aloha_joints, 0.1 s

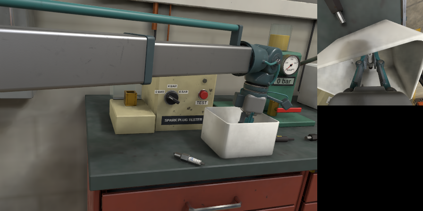R joints 68 89 267 266 3 -93 -140, 421 -904 30, 3 8 -100, -95 31 0, 15. Torso joints 683. Camera -184 -465 320, 92 -28 -29, -27 -96 8
[1.194, 1.555, 0.267, 0.266, 0.054, -1.621, -2.449, 0.16, 0.683]

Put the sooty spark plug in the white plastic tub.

[1.194, 1.549, 0.267, 0.266, 0.054, -1.616, -2.449, 0.42, 0.683]
